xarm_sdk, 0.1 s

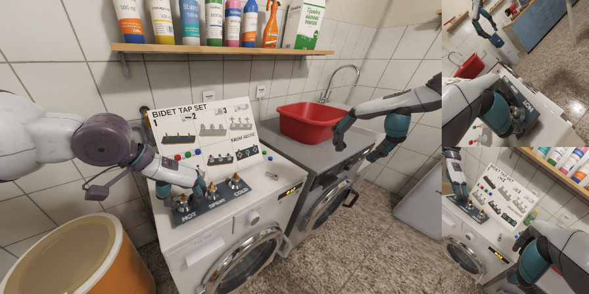R 548 -418 201, -1 1 -100, 87 50 0, 47, tips 21 24 153, 30 91 155, 6 92 155. L 556 57 59, 11 2 -99, -13 99 1, 33, tips 22 -31 153, 30 -85 155, 6 -85 154. Base. Head -8 31. Camera 264 -12 413, 85 -11 -52, -13 -99 0
right.set_servo_cartesian([547.6, -417.8, 201.1, -179.9, -0.5, 120.1])
right.set_gripper_position(333)
right.move_thumb(21.0, 24.4, 153.3)
right.move_index(29.6, 91.3, 154.7)
right.move_middle(5.9, 91.6, 154.7)
left.set_servo_cartesian([556.0, 57.5, 58.6, 179.5, 6.4, -172.5])
left.set_gripper_position(239)
left.move_thumb(21.8, -31.0, 153.4)
left.move_index(29.9, -84.7, 154.7)
left.move_middle(5.6, -84.9, 154.4)
base.move(0.0, 0.0, 0.0)
head.move(-7.6, 31.3)

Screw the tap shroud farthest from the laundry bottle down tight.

right.set_servo_cartesian([547.8, -417.9, 201.3, -179.9, -0.4, 120.1])
right.set_gripper_position(331)
right.move_thumb(21.1, 24.5, 153.3)
left.set_servo_cartesian([556.4, 56.5, 60.5, 180.1, 5.1, -157.5])
left.set_gripper_position(240)
left.move_thumb(21.6, -31.2, 153.3)
left.move_index(30.2, -85.3, 154.6)
left.move_middle(5.7, -84.8, 154.4)
base.move(0.1, -0.1, 0.0)
head.move(-7.7, 31.3)
